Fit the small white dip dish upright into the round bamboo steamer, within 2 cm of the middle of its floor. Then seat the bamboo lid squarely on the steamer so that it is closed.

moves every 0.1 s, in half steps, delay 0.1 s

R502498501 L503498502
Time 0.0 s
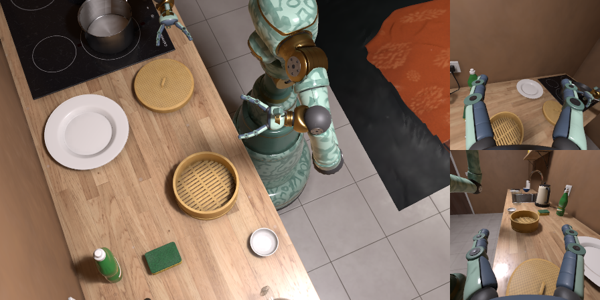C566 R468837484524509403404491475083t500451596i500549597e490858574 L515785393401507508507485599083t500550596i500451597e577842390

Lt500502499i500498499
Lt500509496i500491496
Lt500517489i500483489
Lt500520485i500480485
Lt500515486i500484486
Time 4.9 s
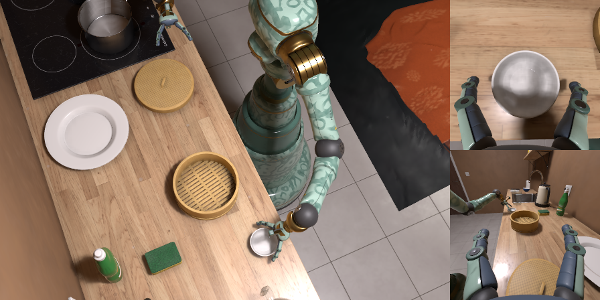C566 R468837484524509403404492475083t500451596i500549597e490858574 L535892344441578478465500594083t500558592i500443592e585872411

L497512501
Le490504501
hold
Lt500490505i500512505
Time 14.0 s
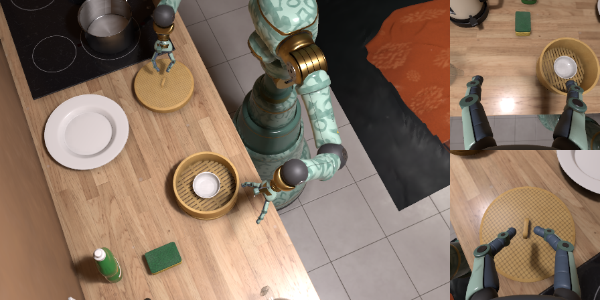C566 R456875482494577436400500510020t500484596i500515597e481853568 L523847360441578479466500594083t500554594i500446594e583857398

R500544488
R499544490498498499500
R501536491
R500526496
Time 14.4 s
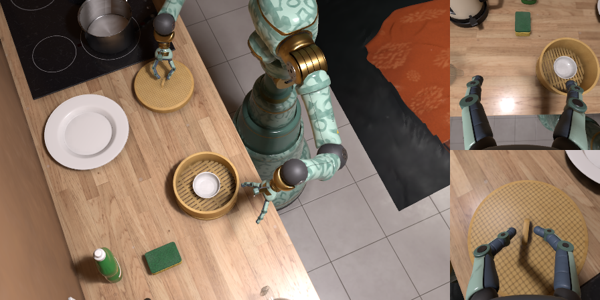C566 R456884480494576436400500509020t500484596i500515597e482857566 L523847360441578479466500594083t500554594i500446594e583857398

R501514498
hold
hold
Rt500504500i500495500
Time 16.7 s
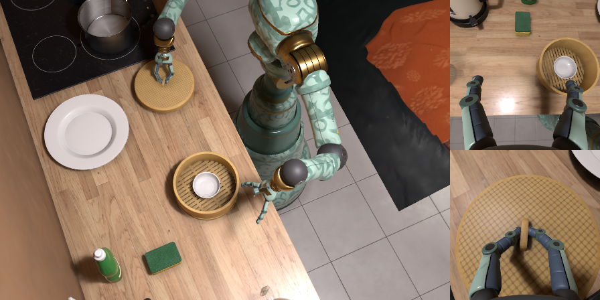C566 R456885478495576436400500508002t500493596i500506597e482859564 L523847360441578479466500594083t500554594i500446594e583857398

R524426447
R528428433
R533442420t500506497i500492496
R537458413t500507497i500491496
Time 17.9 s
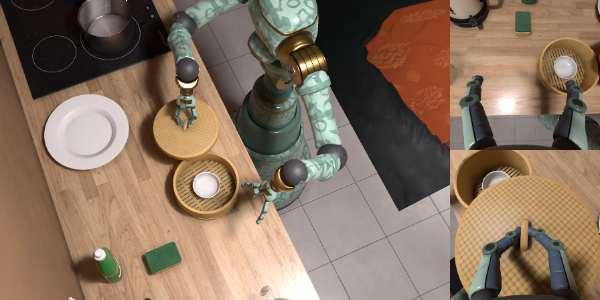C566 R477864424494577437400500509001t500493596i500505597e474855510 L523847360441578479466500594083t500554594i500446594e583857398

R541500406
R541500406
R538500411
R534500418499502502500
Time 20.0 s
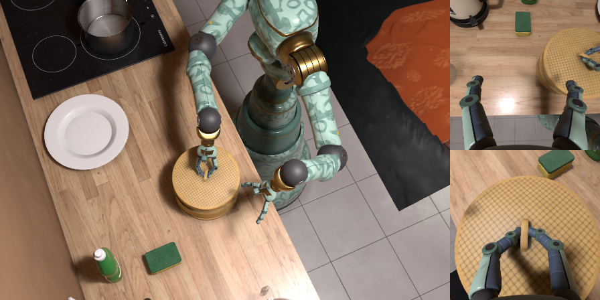C566 R492867388494577437400500510001t500493596i500505597e490837479 L523847360441578479466500594083t500554594i500446594e583857398

R502516504
R501514505
R500512504
R501506503
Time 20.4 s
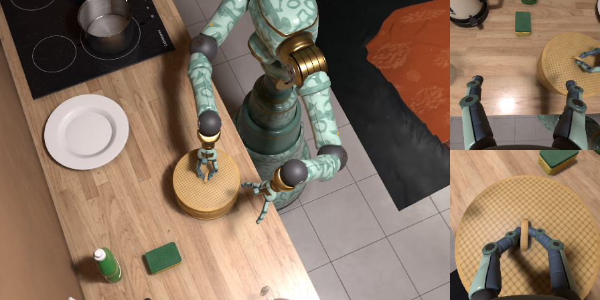C566 R492871388494577437400500510001t500493596i500505597e490840479 L523847360441578479466500594083t500554594i500446594e583857398

R502500504
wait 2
Rt500505498i500492496
Rt500502499i500497499
Rt500499500i500501500
Rt500496500i500503500
Rt500494500i500506500
Rt500492500i500509500
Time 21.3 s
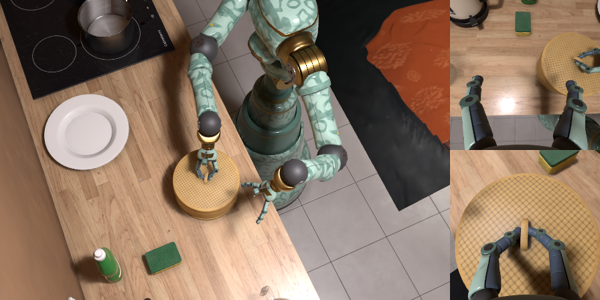C566 R492872388494577437400500510004t500491596i500507597e491840479 L523847360441578479466500594083t500554594i500446594e583857398

Rt500492500i500510500
Rt500493500i500509500
R502496504t500489500i500512500
R502484508t500483500i500518499
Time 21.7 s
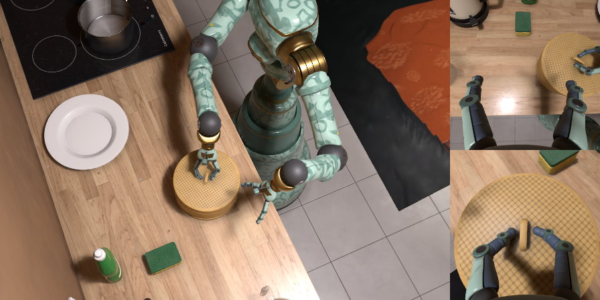C566 R492872388494577437400500510019t500484596i500514596e491840479 L523847360441578479466500594083t500554594i500446594e583857398

R504466514t500489500i500513500
R505448526t500497500i500505500
R509434540i500499501e465472524
R513432556t500503501e457472533
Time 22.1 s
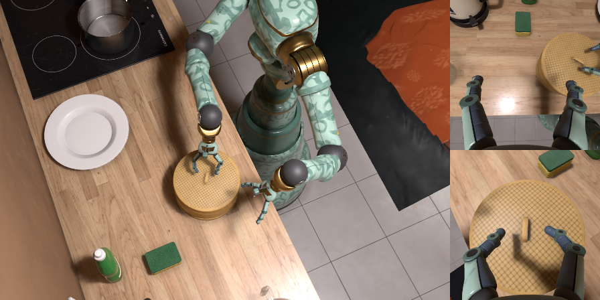C566 R493864391494577437400500510045t500472596i500528596e488838480 L523847360441578479466500594083t500554594i500446594e583857398

R519436567e459480538
R519444567e464482537
R517452561t500501500i500499500
R514464548
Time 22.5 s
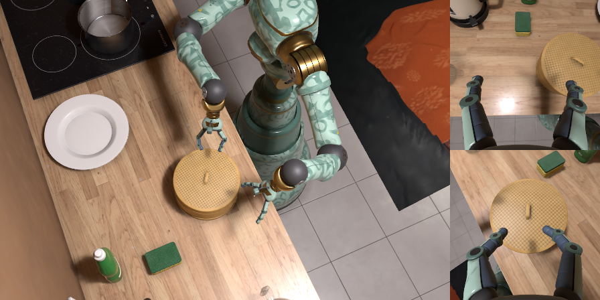C566 R496852403493577436400500510041t500474597i500526597e479833489 L523847360441578479466500594083t500554594i500446594e583857398

R509476533
R506488517
hold
R501498503
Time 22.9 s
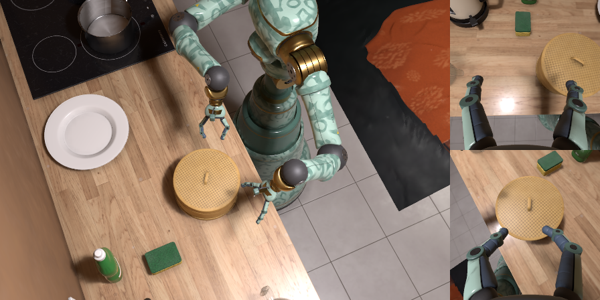C566 R498847410494577436400500510040t500474597i500526597e475831492 L523847360441578479466500594083t500554594i500446594e583857398

R501498503
hold
hold
hold
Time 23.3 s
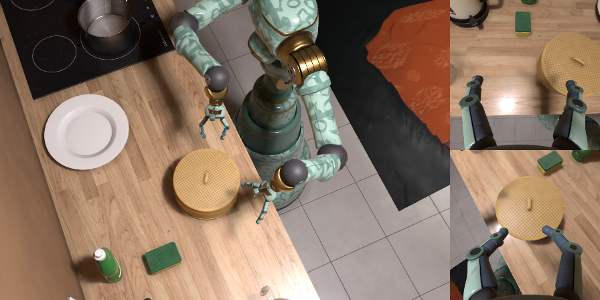C566 R498847410494577437400500510040t500474597i500526597e475831492 L523847360441578479466500594083t500554594i500446594e583857398

hold
hold
hold
hold
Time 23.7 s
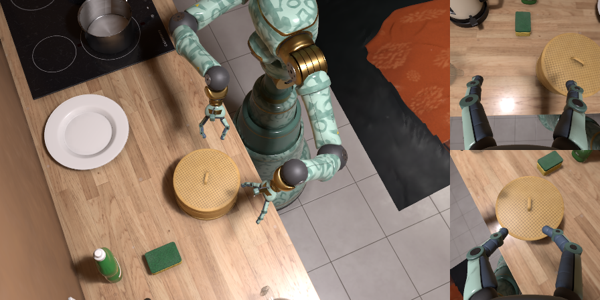C566 R498847410494577437400500510040t500474596i500526597e475831492 L523847360441578479466500594083t500554594i500446594e583857398

done
